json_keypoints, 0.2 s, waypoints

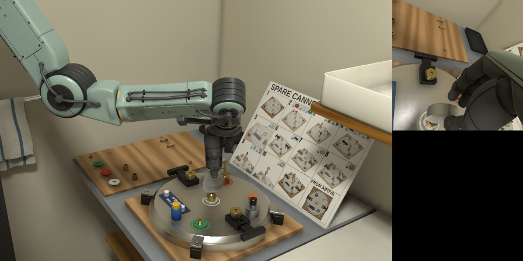R 209 -519 158, 0 0 -100, 99 12 0, 24, tips 19 34 148, 31 77 150, 8 78 149, -13 52 68. Base. Camera -764 -606 696, 90 13 -41, 15 -99 3
{"arm": {"points": [208.8, -518.3, 278.3, 186.6, -521.4, 158.3, 230.6, -516.0, 158.2], "thumb": [19.4, 33.6, 148.4], "index": [31.3, 76.6, 150.3], "middle": [7.7, 77.5, 149.3], "ring": [-13.4, 51.8, 67.9]}, "base": [0.0, 0.0, 0.000]}

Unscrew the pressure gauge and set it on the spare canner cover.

{"arm": {"points": [208.5, -517.8, 279.6, 182.2, -512.0, 159.6, 234.3, -524.0, 159.6], "thumb": [19.5, 30.2, 149.0], "index": [31.4, 82.8, 150.2], "middle": [7.7, 81.6, 150.0], "ring": [-13.3, 50.6, 74.2]}}
